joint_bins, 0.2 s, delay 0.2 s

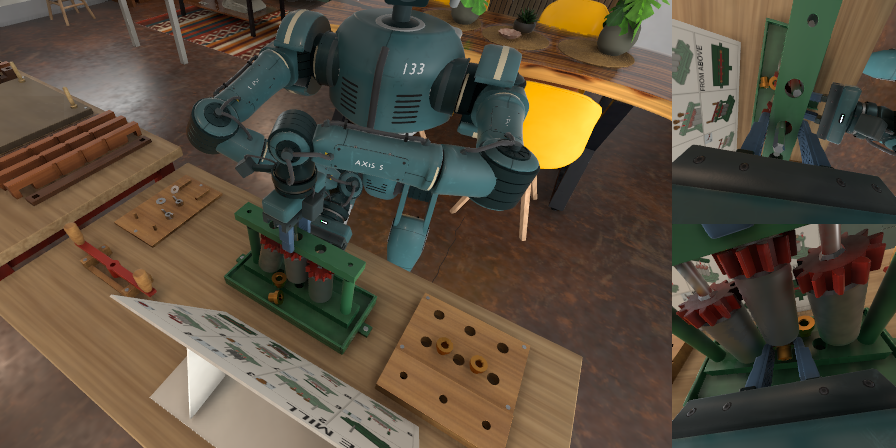R joints 85 8 -124 119 16 -103 -50, 435 -30 858, 89 -7 -44, -8 -100 0, 28. L joints 94 8 -84 83 94 -96 -25, 455 -33 984, -1 -2 -100, -99 16 1, 40. Torso joints 360. Base. Camera 846 181 1475, -66 -24 -72, -38 92 5

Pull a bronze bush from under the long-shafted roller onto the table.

128 128 128 128 128 128 128 0 128 128 128 128 128 128 128 1 128 128 128 128
